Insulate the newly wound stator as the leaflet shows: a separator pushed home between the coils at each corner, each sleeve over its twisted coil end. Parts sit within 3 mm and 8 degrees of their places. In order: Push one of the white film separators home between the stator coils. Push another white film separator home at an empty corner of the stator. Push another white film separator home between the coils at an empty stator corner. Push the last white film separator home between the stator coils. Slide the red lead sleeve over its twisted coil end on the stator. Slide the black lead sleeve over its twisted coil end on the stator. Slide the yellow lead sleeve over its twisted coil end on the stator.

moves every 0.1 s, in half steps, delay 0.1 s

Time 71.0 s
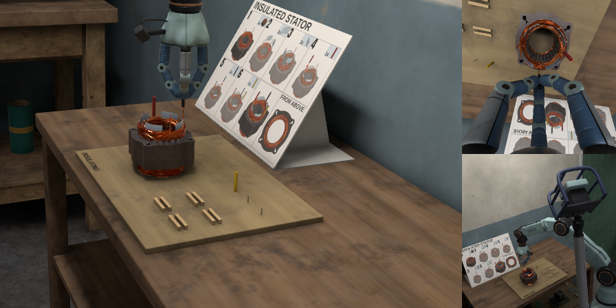C522 R480600565500600500490500599001t500493646i508505647m492505646e427510502

hold
R500512500
R500524500
R502528500
R502524500500502500500
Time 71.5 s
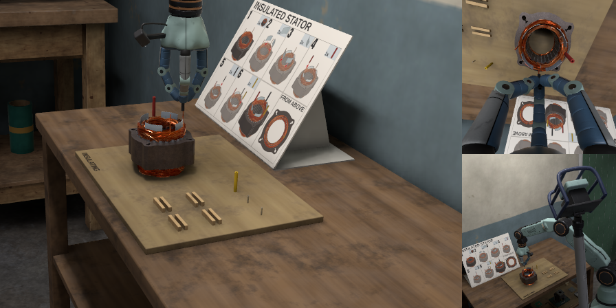C522 R480603564500600500490500599002t500493646i508504646m492505647e427512502

R500518498
R500514500
hold
hold
hold
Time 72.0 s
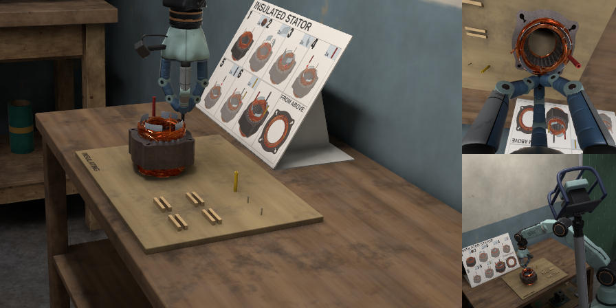C522 R480607565500600500491500600002t500493646i508504646m492505647e428513503

R500502500t500504498i493497496m507496496
Rt500501499i498499499m502499499
Rt500499500i501501500m499501500
Rt500497500i503502500m497502500
Rt500495500i504502500m496503500
hold
